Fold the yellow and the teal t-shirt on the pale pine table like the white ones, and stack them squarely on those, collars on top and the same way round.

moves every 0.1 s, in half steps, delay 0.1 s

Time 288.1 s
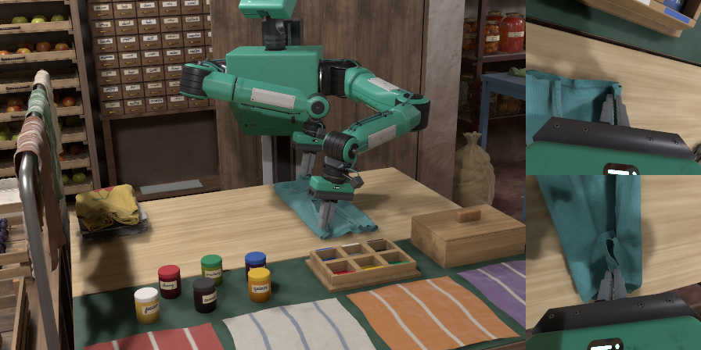C518 R527652700481598494407480468004e449579716 L534661624478597493408477468004e606604699

R513528507500500502500 L501506504497500503500
R511524507498500502500 L500504502497500503500
R507520506498500502500 L500504502
R503512505 L502502502
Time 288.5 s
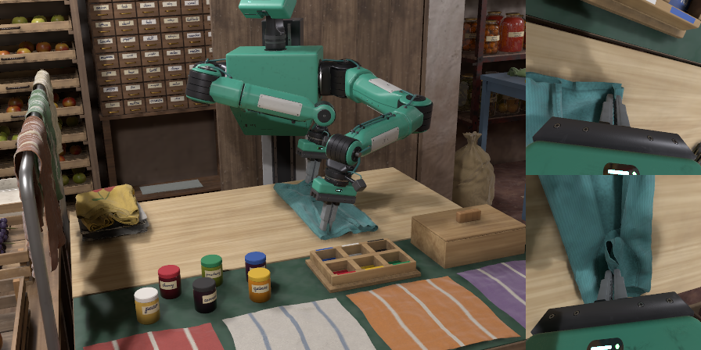C518 R530659701480598493408479468004e452582716 L534663624476597492409474469004e607605700

hold
hold
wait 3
R498498502
R496498501
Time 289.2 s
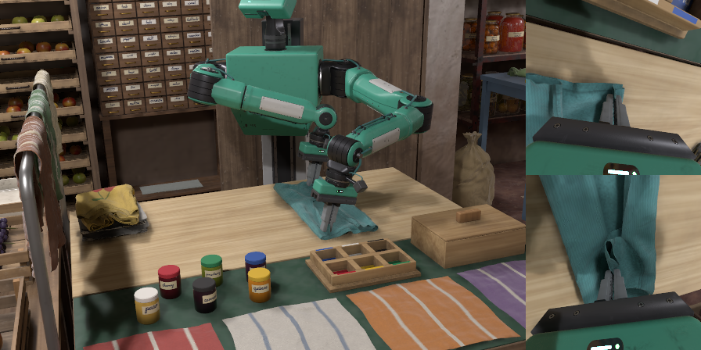C518 R530660701479598493408478468004e453583716 L535663624476597492409474469004e607605700

hold
hold
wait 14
R496496501504500491538 L498492502505500487538e470486487
R492494500507502479500 L496488501508500475500e446470475
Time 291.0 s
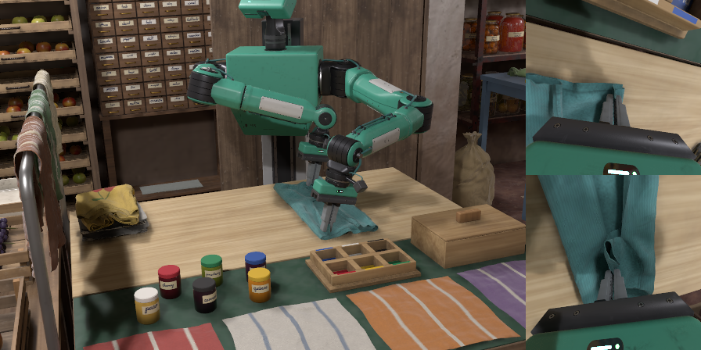C518 R530660701480598493408479468004e451583716 L535663624476597492408475468006e606604699

R490494500509502471500 L492484500509502467500e432472474
R494494501509500471500 L496488501510502465500e429478478
R500496502509500471500 L502492502510500465500
R502500502511500472500 L503496503510500465500
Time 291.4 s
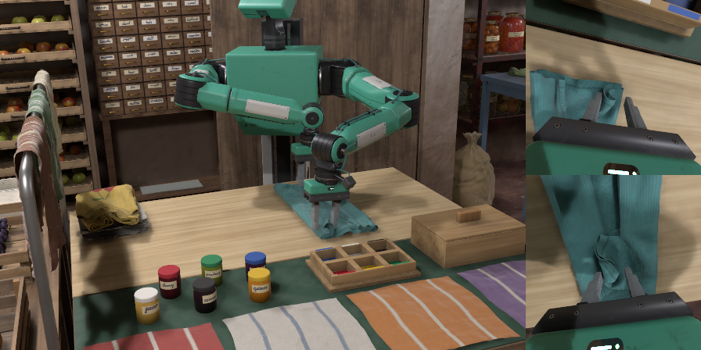C518 R528659701497600499405497468042e441586716 L534662624496600499405496468042e596600695

R503500505511500472500 L501496504510500465500
R503500503509500471500 L503496505510500465500
R509500506507500477500 L509494506508500473500
R520502511505500487500 L519496508506500483500
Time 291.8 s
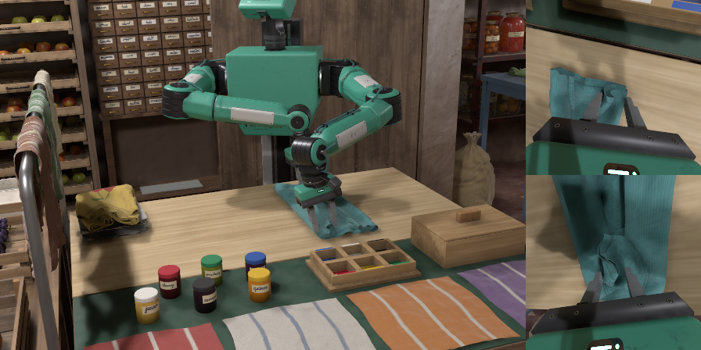C518 R529659701520598507407521468042e429595717 L535661624523597508408525469042e579597692

R545500518502500492500 L540496515502500490500
R562500524 L557498521
R565500523500500500500 L561498522500500500500
R553496518499502504500 L553496520499502504500
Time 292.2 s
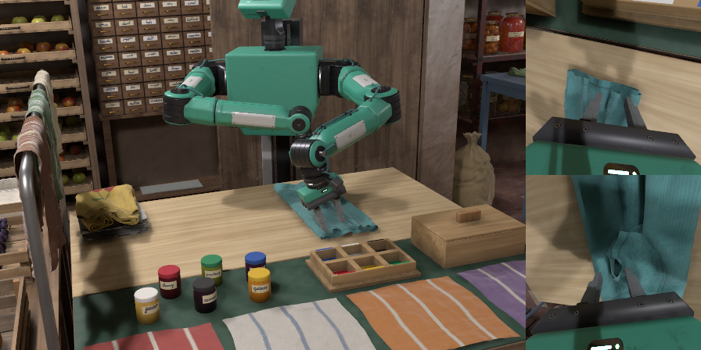C518 R537660704524597509409526469042e434597716 L542661626529595510410531470042e585597692

R535476510498506508500 L537478517497506512500
R518456500497510512500 L524460512498510520500e560482516
R507450495499518512500 L515456507497516522500e550482513
R497460493500524510500 L513466505498522518500e542490514
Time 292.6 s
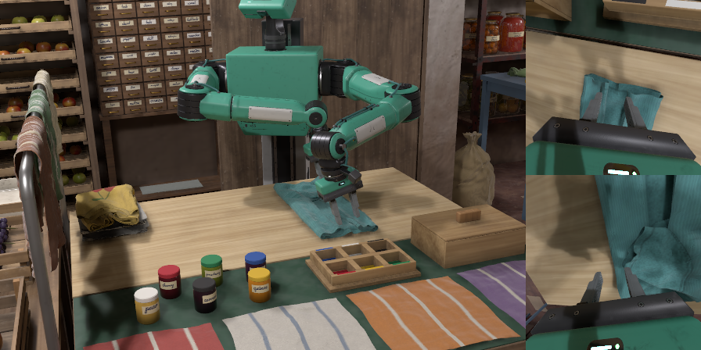C518 R546654706518598507405519474042e446591715 L551656629520598507406521474042e602593697

R487470485502530509500 L511478505501530513500e530498511
R482476480503534507500 L511482505502534511500e524498510
R475480476503536505500e498490500 L509486506500536508500e523498509
R469482473503536505500e483484502 L511488507500536508500e523498509
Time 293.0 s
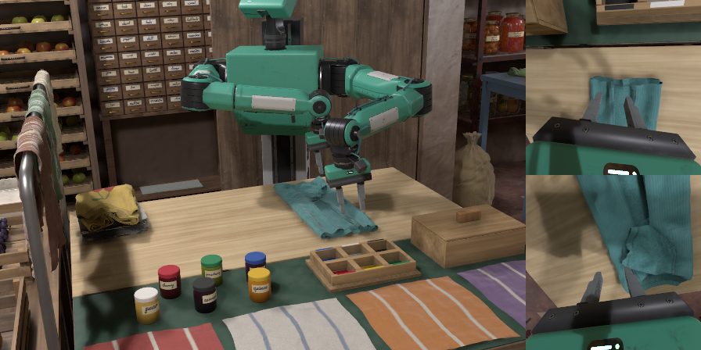C518 R544649703514599505401514493042e446587715 L554652630512599503401512493042e607593699

R464484469503536503500 L511488507500536508500
R463484465503536503500 L509486504500536510500
R465488465503536505500 L507492506500536508500
R465490465503536505500 L509494506502536509500
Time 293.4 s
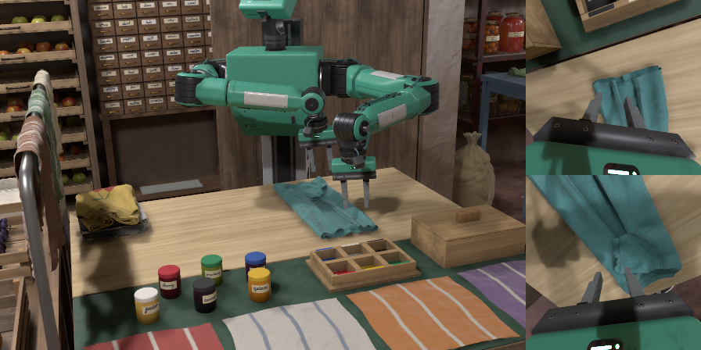C518 R538646696512599504403511519042e442583716 L556650631506600500402506519042e613592701

R466494468503536505500 L509494504500536508500
R468496468503536505500 L507496504498536508500
R473498467506536501500 L507498506498536508500
R476498470506536499500 L507498504496536507500
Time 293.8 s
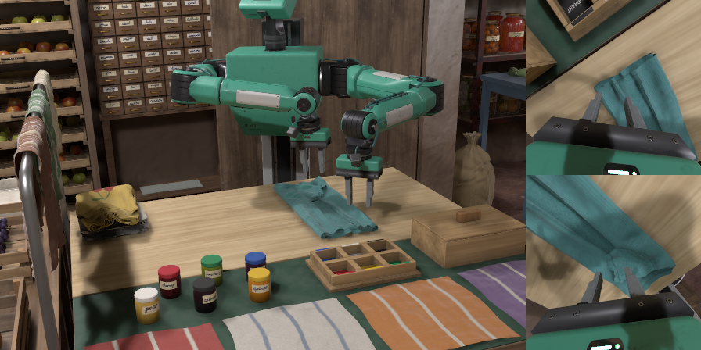C518 R530644687510599504412507547042e438582716 L558649631500600499412500547042e618594704

R478498468504536499500 L507498504494536507500
R480498469504534499500 L507498504494534507500e515500507
R478498468504534499500 L507500504495534505500
R478500468504534499500 L507500504495534505500
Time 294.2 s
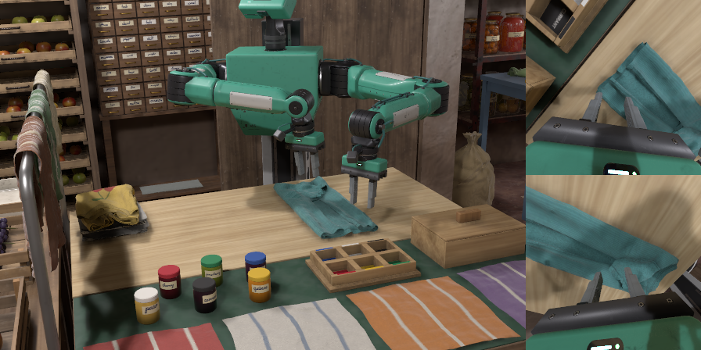C518 R527644681512599505425505566042e436582716 L560649632495600497425498566042e621594706

R479500466504534499500 L505502503495536505500
R481500467504534499500 L505500503494534507500
R482500469504534499500 L505502503496532507500
R483500467504532499500 L507504504497532505500
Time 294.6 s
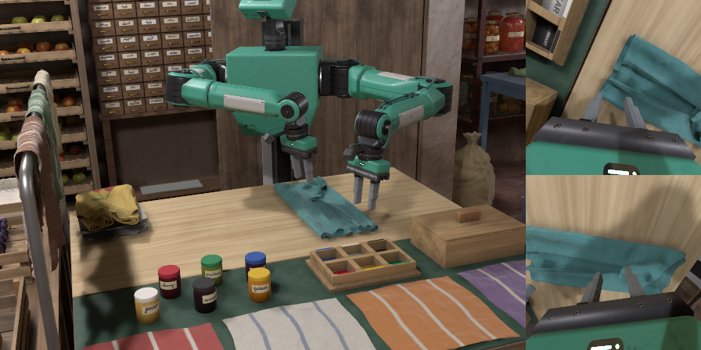C518 R522645673514599506447502585042e435584716 L562650632489599495447499584042e625596709

R483502467504532499500 L505506505495534505500
R484504470504530499500 L503504505495530505500
R489502483502518498500 L502502502497518503500
R495498495
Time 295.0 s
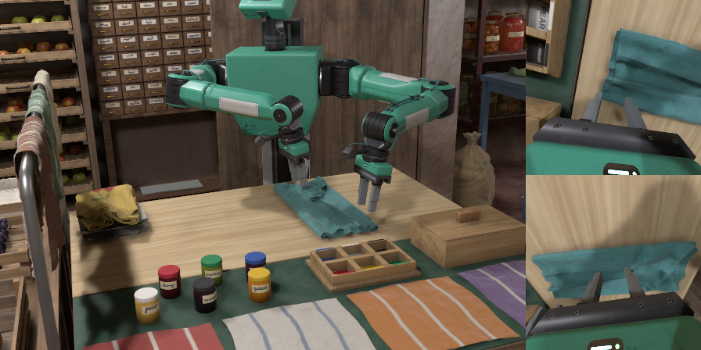C518 R519646666516599506467499594042e435585716 L563652632484599495467500594042e627597710

hold
L499496504
hold
R495498503500502500500 L496496501
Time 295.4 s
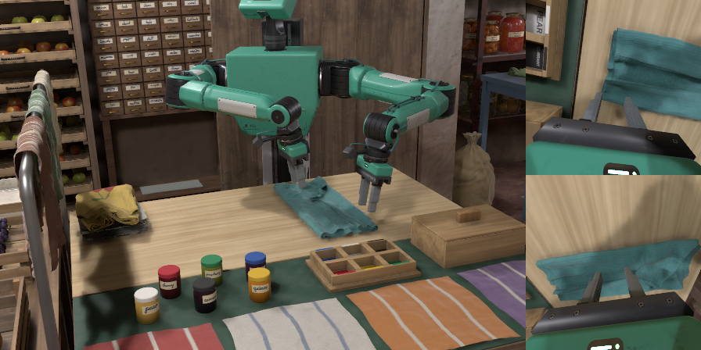C518 R519646666516598506467499595042e435585716 L563652632484599495468500595042e627598710

R491498502 L490498500500502500500 B500500502
R487498501500502500500 L484498498 B500500505
R485498503500502500500 L480498498500504500500e484496490 B500500508
R479498501500504500500 L476498497 B500500509
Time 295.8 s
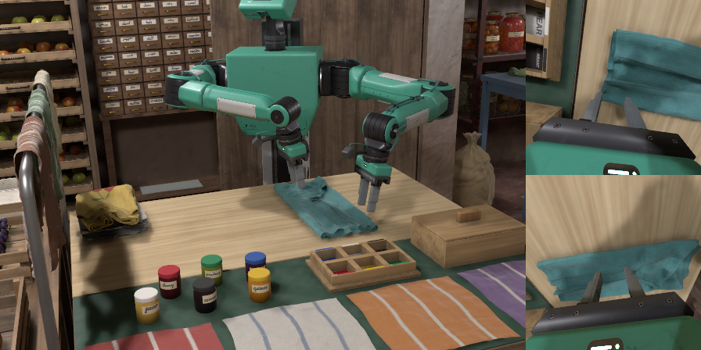C518 R518646666516598506468499595042e434585716 L562652632484599495468500595042e627598710

R475498501500506500500 L470496495500504500500 B500500511
R469500501500506500500 L464498494500506500500 B500499513
R467498501498506500500 L461496491498506500500 B500499515
R463498502498506500500 L455498492498506500500 B500500516
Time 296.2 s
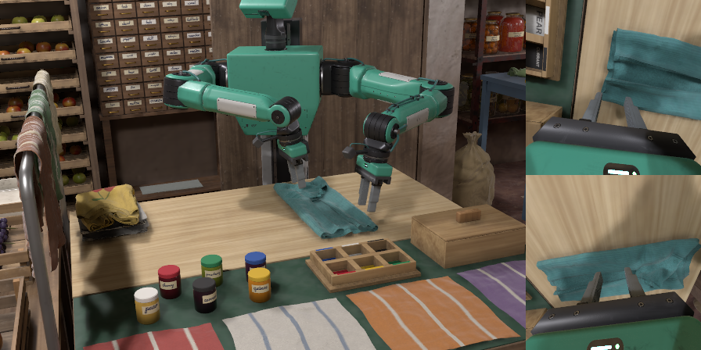C518 R518646666516598506468499595042e432584713 L563652632483598495468499595042e625597711

R461498501500506500500 L451496491500508500500 B500500517
R459498501500508500500 L451498489500508500500 B500500519
R455498500500508500500 L445498488500508500500 B499500520
R452498501500508500500 L441498489500508500500e451496472 B499500522
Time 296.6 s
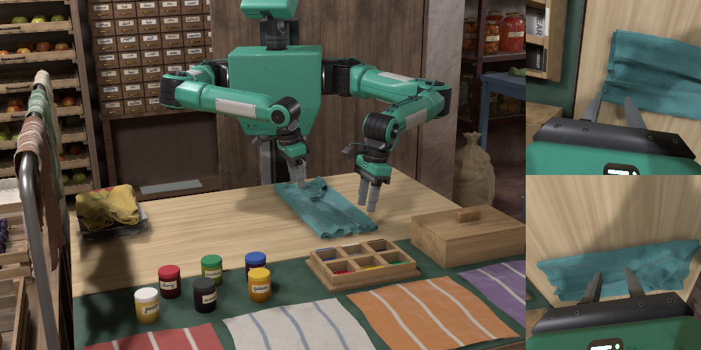C518 R518646666516598506468500595042e431584711 L562652632483598495468499595042e624598712

R451498501500508500500e463492508 L439496488500508500500 B500499523
R451496501500510500500e463492508 L440494486498508500500 B500499523
R447496498500510500500 L436498485498510500500 B500499524
R445500500500510500500 L435498487500510500500 B500500524
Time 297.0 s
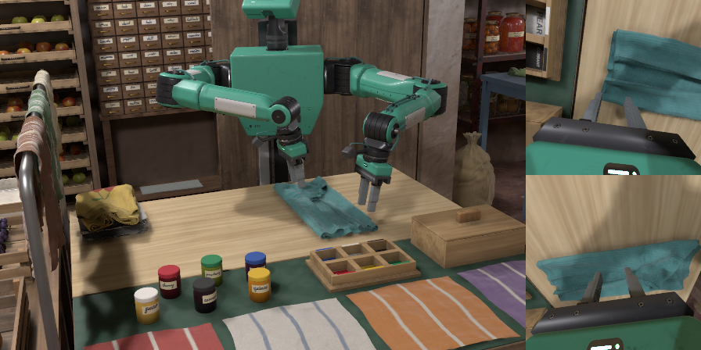C518 R518645666516598506468500595042e429582708 L562652632483598495468499595042e621597714

R446498502500510500500 L435496487500510500500 B500500525
R447498500500510500500 L433498487500510500500 B500500525
R447498500500510500500 L433498487498510500500 B500499525
R447498500502510500500 L434496485498510500500 B500499525
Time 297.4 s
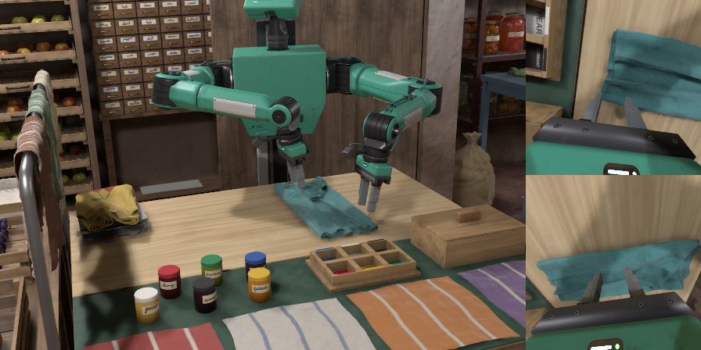C518 R519645666516598505468500595042e427582703 L563652632484599495468499595042e617598716

R447498500502510500500 L436498485500510500500 B500500524
R451498501500508500500 L439498488500510500500e438498474 B500500523
R453498500500508500500 L441498489500508500500e440498476 B499500523
R452498501500508500500 L443496487498508500500e443500479 B499499523
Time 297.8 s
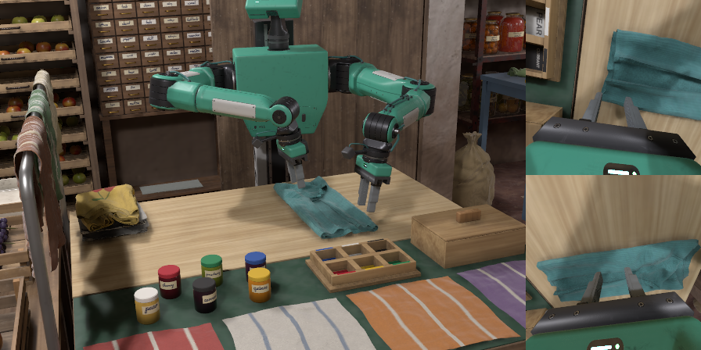C518 R518646665516598506468499595042e426582700 L562652632484599495468499595042e614597718

R454498502500508500500 L443498489498508502500e444502477 B500499521
R457498500500508500500 L447496488498508502500 B500499519
R460498497500508500500 L451498489500508500500 B500500518
R465498500500508500500 L457498492500506500500 B500500517
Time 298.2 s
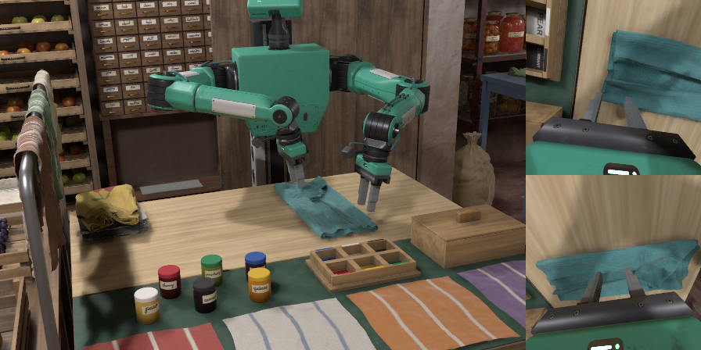C518 R518646666517598506468499595042e424581697 L562652632483598495468500595042e608597721

R469498501500506500500 L461496493500506500500 B500500516
R473498502500504500500 L466498494500506500500 B500500514
R475498501500504500500 L470498495 B500500512
R479498501500504502500 L476498497498504500500 B500500510
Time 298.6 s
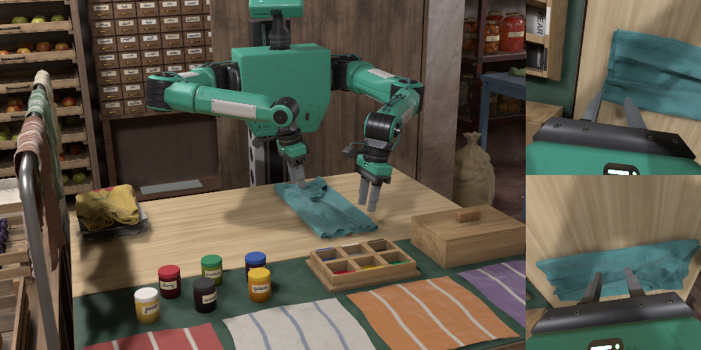C518 R519646666517598506468500595042e424582695 L563652632483598495468499595042e605597722

R484498500500504502500 L480498498 B500500508
R489498502 L486498499500502500500 B500500506
R493498503 L492498500 B500500504
R495498503 L496498501
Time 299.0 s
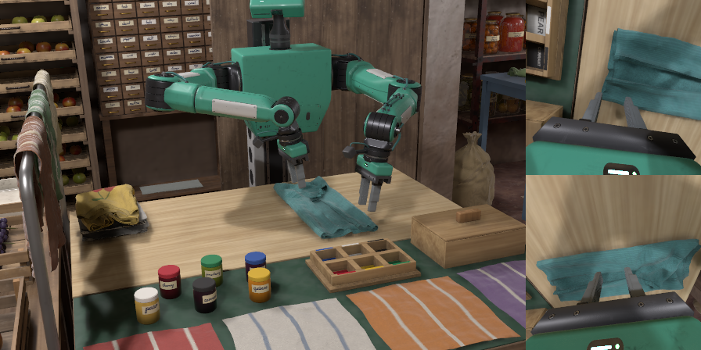C518 R519646666516599506468500595042e424581694 L563652632484598495468500595042e604597723

hold
hold
hold
R506498485
R511500468 L500500502
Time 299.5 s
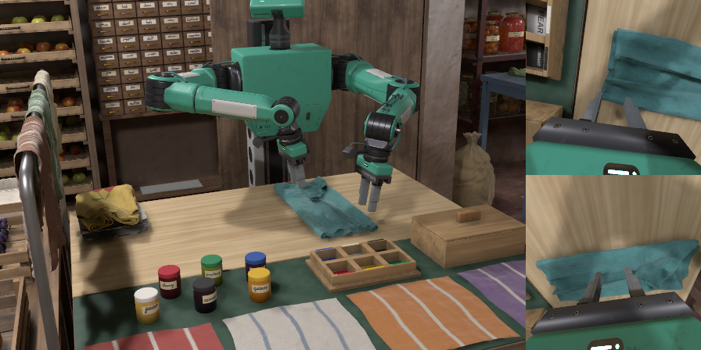C518 R519646666516599506467499595042e424581694 L563652632484598495467499595042e604597723

R517500451498500498500 L500504502498500502500
R522502441
R525504434 L502504502498500502500
R526506430498500500500 L500504502
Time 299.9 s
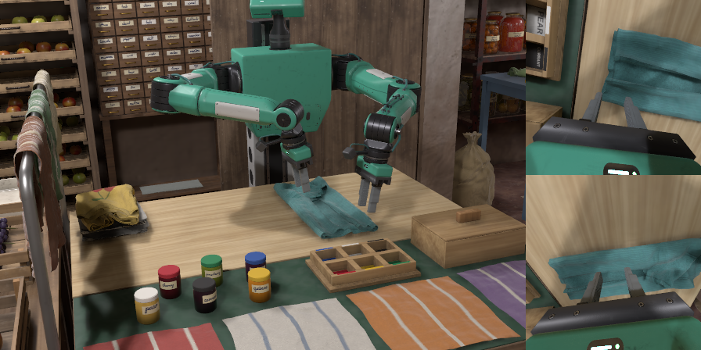C518 R522646654517598506467500595042e432584691 L563652632483598494468500595042e605598723

R527508426497502497500 L502506502498500502500
R527512426 L500504502
R526516430497500497500 L499504504496500501500
R525518434 L499504504
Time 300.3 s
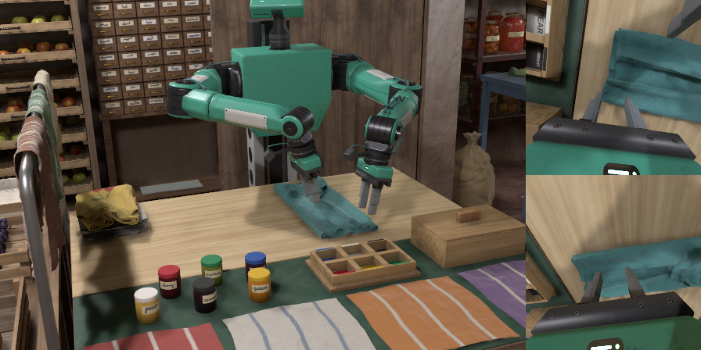C518 R527648640518598505468501595042e441587690 L563654632482598493467501595042e605599724

R524522442497500497500 L502504502
R521522452 L500502502498500502500
R515522462 L500502502
R513516472496500499500 L502502502
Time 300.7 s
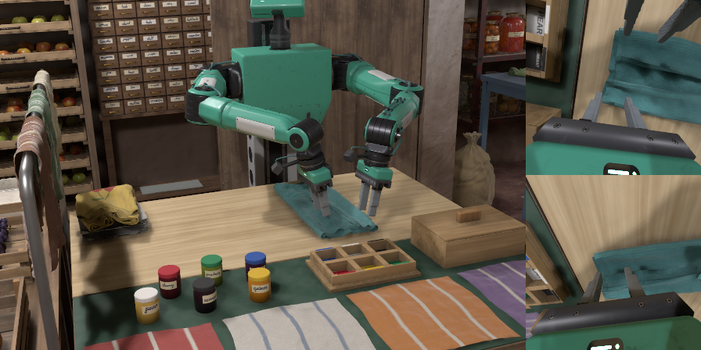C518 R533654626520598505468502595042e457593689 L563655632481598490467503594042e607600724

R507508485
hold
hold
hold
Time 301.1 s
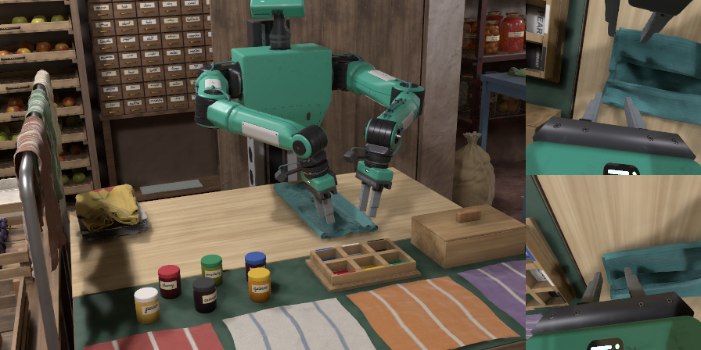C518 R534656623520598503468503595042e459594689 L563656632481598490467503594042e607600724

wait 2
R502498502 L501498504
R501498504 L503498505
R501498504
hold
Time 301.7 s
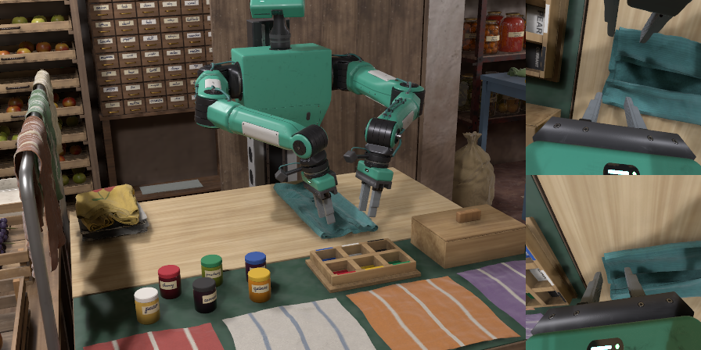C518 R534656623520598503468504595042e459594689 L563656632481598490467503594042e607600725

hold
hold
R501504504500500500503 L500504502500500500503
R501510504 L500510502
R499518504 L498518502
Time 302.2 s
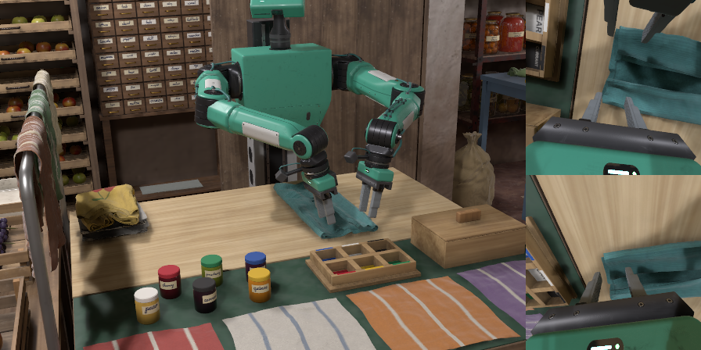C518 R535657624520598503468503595045e459594689 L563657632481598490467503595045e607601724

R498522502500500498500 L498522502
R498526502 L498526502
R499526504 L498526502
R499520504 L500520502
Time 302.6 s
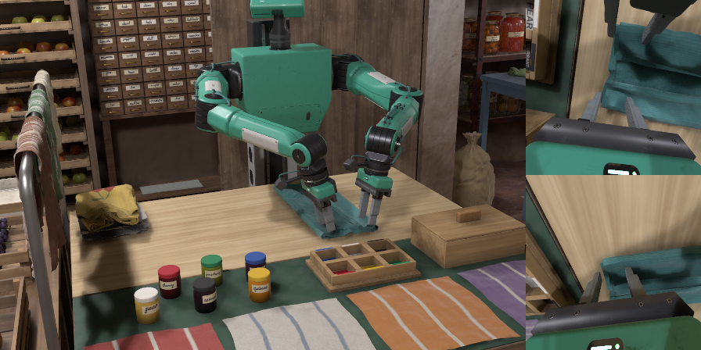C518 R534662623521598504468503595045e459597689 L563662632481598490467503595045e606603724

R499514504 L500514502
hold
hold
L500498502498500500500
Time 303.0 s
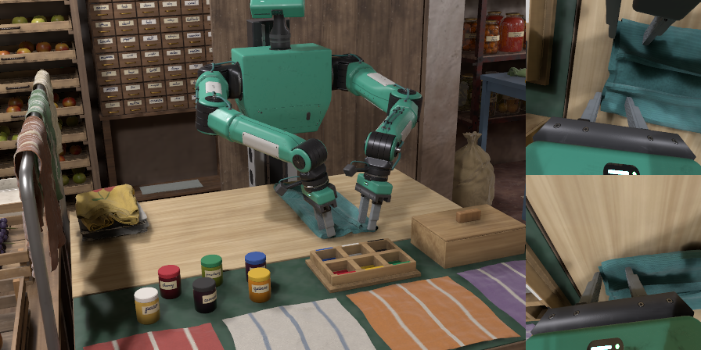C518 R534665624521598504468503595045e460598689 L563665631481598490467503594045e605605724

hold
R500498502
hold
R500500502 L499500504
R501502504 L499502504
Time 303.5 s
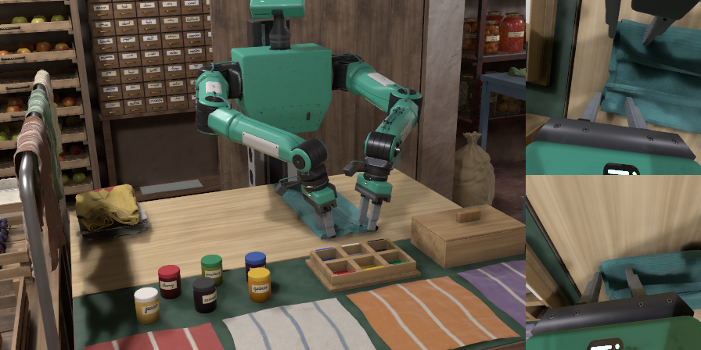C518 R534665624521598504468503595045e460599689 L563665631482598490467504594045e606605724

R501504504 L500504502
R502504502 L500504502
R500504502 L498504502
R502504502 L498504502
